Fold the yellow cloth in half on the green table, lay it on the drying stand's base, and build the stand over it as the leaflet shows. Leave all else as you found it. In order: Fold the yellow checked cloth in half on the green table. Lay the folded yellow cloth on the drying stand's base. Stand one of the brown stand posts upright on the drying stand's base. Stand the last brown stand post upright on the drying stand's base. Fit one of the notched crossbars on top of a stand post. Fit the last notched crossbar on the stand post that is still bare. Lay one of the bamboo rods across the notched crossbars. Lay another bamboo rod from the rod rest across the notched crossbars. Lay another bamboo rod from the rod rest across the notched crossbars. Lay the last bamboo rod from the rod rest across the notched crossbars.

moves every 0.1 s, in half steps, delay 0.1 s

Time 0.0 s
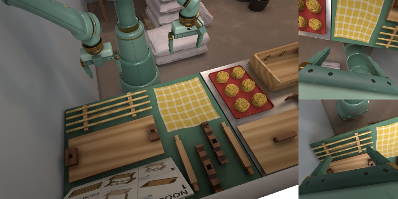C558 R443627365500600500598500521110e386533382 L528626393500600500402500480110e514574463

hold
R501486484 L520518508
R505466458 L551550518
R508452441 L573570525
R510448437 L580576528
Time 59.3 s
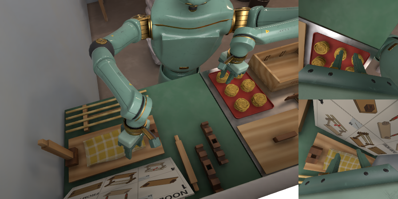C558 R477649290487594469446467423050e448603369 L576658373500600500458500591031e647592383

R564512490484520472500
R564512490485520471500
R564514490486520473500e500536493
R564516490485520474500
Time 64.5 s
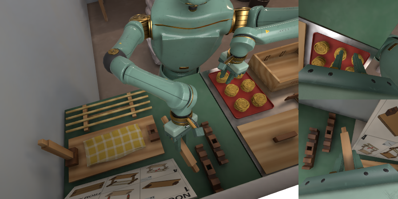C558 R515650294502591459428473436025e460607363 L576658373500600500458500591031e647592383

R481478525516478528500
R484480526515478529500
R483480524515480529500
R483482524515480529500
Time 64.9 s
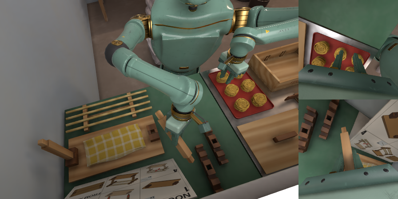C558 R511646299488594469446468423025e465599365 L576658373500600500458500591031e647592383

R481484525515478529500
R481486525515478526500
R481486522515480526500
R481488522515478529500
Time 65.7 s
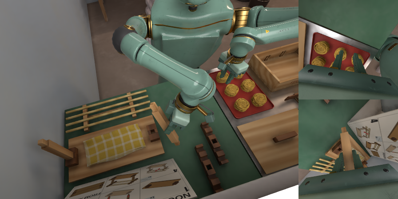C558 R503642309458589481488474404025e474588368 L576658373500600500458500591031e647592383

R481496522515478529500
R483496521516480528500
R483498521515480526500
R483500521514478527500
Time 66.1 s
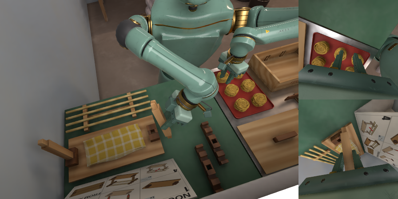C558 R499642313443581482508484402025e478585370 L576658373500600500458500591031e647592383

R481500522515478529500
R483502521515478529500
R485502520514480524500
R491500511509488516500
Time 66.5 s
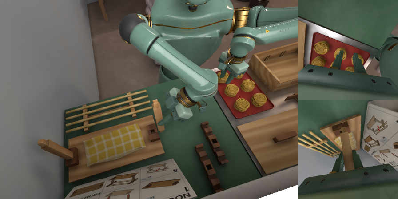C558 R495642318431570480526498404025e481582372 L576658373500600500458500591031e647592383

R496500505
hold
hold
R487498499
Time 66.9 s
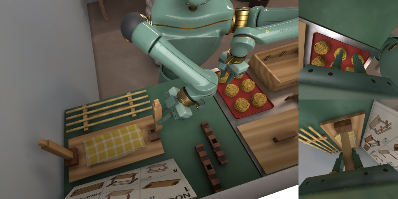C558 R495643318430568480528500404025e481581372 L576658373500600500458500591031e647592383

R474500498
R466502497
R469502497
R482510498
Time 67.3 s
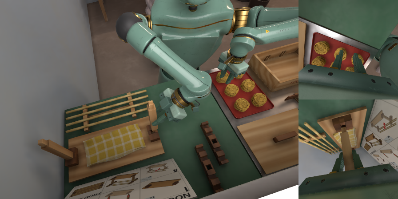C558 R489643317430568480528500404025e477581372 L576658373500600500458500591031e647592383

R494518502
R501526502
R501528502
R501528502
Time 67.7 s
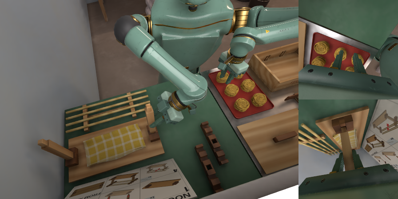C558 R488649317430568480528500404025e476584371 L576658373500600500458500591031e647592383

R498530501e494522487
R500526500501500497500
R501518502
R499508503500500500500
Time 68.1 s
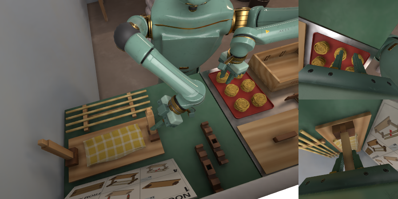C558 R488654317430568480528500404025e475587369 L576658373500600500458500591031e647592383

hold
hold
R498504501502500499525
R498500501
R498498501
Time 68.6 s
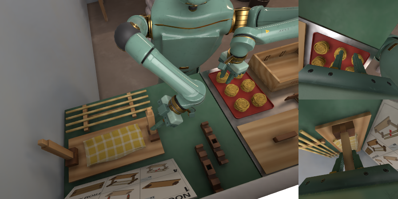C558 R488654317430568480528500404050e475587369 L576658373500600500458500591031e647592383

hold
hold
hold
hold
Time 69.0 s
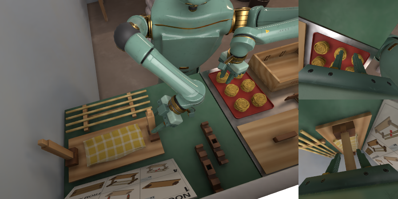C558 R488654317430568480528500404050e475587369 L576658373500600500458500591031e647592383

hold
hold
hold
R531486510
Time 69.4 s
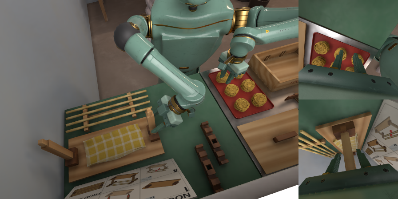C558 R488654317430569480528500404050e475587369 L576658373500600500458500591031e647592383

R561474519
R576470523
R568474521
R541484513
